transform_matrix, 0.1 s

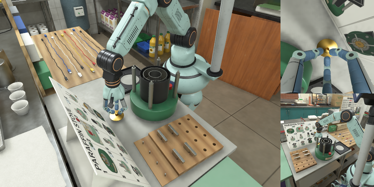R 507 166 44, 0 0 -100, 43 -90 0, 16, tips 0 -20 145, 13 7 144, -13 7 144. Base. Camera 740 706 627, -43 -64 -64, -83 56 0
matrix: 0.903 0.429 -0.004 0.507 0.429 -0.903 -0.003 0.166 -0.005 0.001 -1.000 0.044; gripper: 0.016; thumb: 0.000 -0.020 0.145; index: 0.013 0.007 0.144; middle: -0.013 0.007 0.144
base: 0.000 0.000 0.000

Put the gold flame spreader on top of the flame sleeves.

matrix: 0.903 0.429 -0.003 0.507 0.429 -0.903 -0.003 0.166 -0.004 0.001 -1.000 0.033; gripper: 0.017; thumb: 0.000 -0.019 0.145; index: 0.012 0.007 0.144; middle: -0.012 0.007 0.144
